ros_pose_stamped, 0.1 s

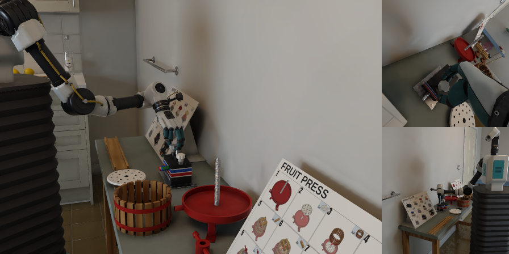R 451 -447 123, 0 0 -100, -19 -98 0, 40, tips 15 20 124, 24 74 126, 6 75 125, -10 42 59, -22 41 53. Base. Camera -539 -1436 596, 71 65 -27, 68 -74 1
pose: {position: {x: 0.4510, y: -0.4470, z: 0.1229}, orientation: {x: -0.995, y: 0.096, z: 0.002, w: 0.001}}
gripper: {position: 0.0401}
thumb: {thumb_x: 0.0150, thumb_y: 0.0195, thumb_z: 0.1240}
index: {index_x: 0.0241, index_y: 0.0739, index_z: 0.1256}
middle: {middle_x: 0.0064, middle_y: 0.0753, middle_z: 0.1253}
ring: {ring_x: -0.0100, ring_y: 0.0419, ring_z: 0.0588}
little: {little_x: -0.0221, little_y: 0.0408, little_z: 0.0534}
base: {forward: 0.0000, left: 0.0000, turn_left: 0.000}

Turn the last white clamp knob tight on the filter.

pose: {position: {x: 0.4506, y: -0.4479, z: 0.1228}, orientation: {x: -0.990, y: -0.142, z: 0.001, w: 0.000}}
gripper: {position: 0.0394}
thumb: {thumb_x: 0.0153, thumb_y: 0.0198, thumb_z: 0.1240}
index: {index_x: 0.0240, index_y: 0.0744, index_z: 0.1256}
middle: {middle_x: 0.0064, middle_y: 0.0744, middle_z: 0.1252}
ring: {ring_x: -0.0100, ring_y: 0.0413, ring_z: 0.0630}
little: {little_x: -0.0215, little_y: 0.0397, little_z: 0.0566}
base: {forward: 0.0001, left: -0.0002, turn_left: 0.000}
